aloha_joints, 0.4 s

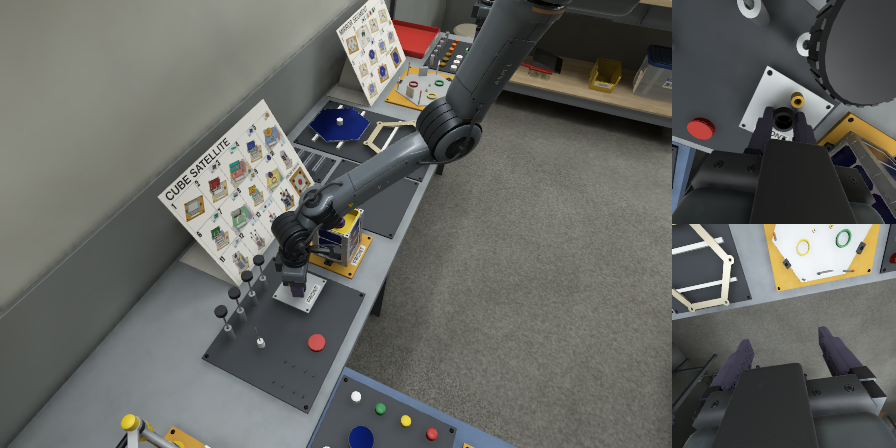R joints -18 102 -44 129 -29 -23 112, 170 -440 278, 0 0 -100, 0 -100 0, 94. L joints 10 1 43 56 14 -64 -36, 348 479 32, 0 0 -100, 34 -94 0, 31. Torso joints 769. Base. Camera 55 901 862, 27 -59 -76, -91 -42 0
[0.173, 0.010, 0.752, 0.986, 0.250, -1.112, -0.628, 0.33, -0.307, 1.787, -0.773, 2.248, -0.514, -0.393, 1.956, 1.00, 0.769, 0.000, 0.000, 0.000]

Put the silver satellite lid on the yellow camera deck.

[0.029, -0.073, 0.606, 1.395, 0.386, -1.368, -0.641, 0.00, -0.307, 1.786, -0.773, 2.248, -0.514, -0.393, 1.956, 1.00, 0.769, 0.000, 0.000, 0.000]
